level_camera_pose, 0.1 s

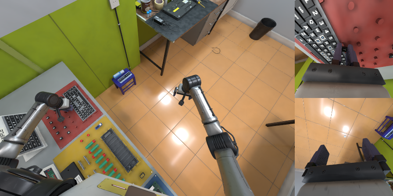R 239 713 300, 0 100 0, -97 0 26, 94. L -527 732 210, 0 100 0, -97 0 -23, 15. Camera 772, 0 93 36, 100 0 0
R560678325500600500403500526094 L368683303500600500403500477015

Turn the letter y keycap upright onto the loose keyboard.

L372684310500600501418500442009
